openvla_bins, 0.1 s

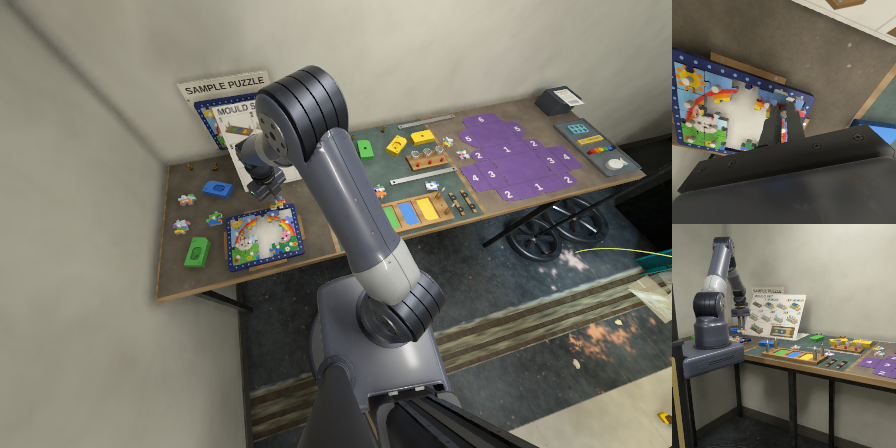R -213 -84 778, 1 46 89, 63 -69 36, 10. Base. Camera 732, 0 -47 -89

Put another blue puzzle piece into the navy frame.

116 136 128 128 128 126 15 128 128 128
